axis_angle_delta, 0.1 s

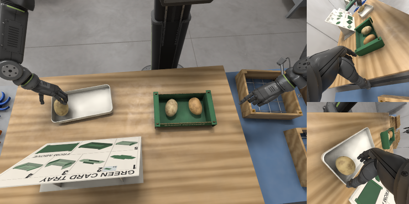R 369 -602 91, 41 -22 -89, -14 94 -30, 73, tips 12 -3 104, 18 82 105, 3 82 105, -11 82 103, -23 80 90. L 478 230 142, 0 0 -100, -27 96 0, 61, tips 12 11 103, 13 -89 104, 5 -37 62, -8 -34 55, -18 -33 50. Base. Camera 685 -216 745, -37 6 -93, 12 99 2

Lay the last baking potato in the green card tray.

right position: 0.1 -0.1 -3.7; rotation: -1.00 -0.05 -0.08 0.2; gripper: 7.3; thumb: 0.0 0.0 0.0; index: 0.0 0.0 0.0; middle: 0.0 0.0 0.0; ring: 0.0 0.0 0.0; little: 0.0 0.2 -0.1
left position: 0.0 0.0 0.0; rotation: -0.98 0.19 0.05 0.1; gripper: 6.1; thumb: 0.1 0.0 0.0; index: 0.0 0.0 0.0; middle: 0.0 0.0 0.0; ring: 0.0 0.0 0.0; little: 0.0 0.0 0.1
base: 0.0 0.0 0.0
